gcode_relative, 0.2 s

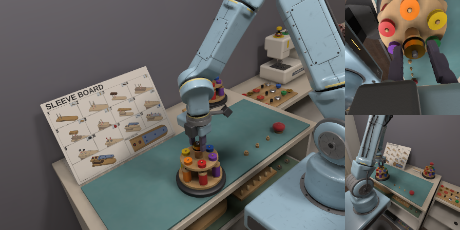R 357 192 151, -1 -2 -100, 100 3 -1, 35. Camera -135 595 645, 72 -47 -51, -60 -79 -12

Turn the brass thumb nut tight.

G91 G1 X1.9 Y-5.8 Z0.1 A-0.1 B-0.1 C20.7 S35.1
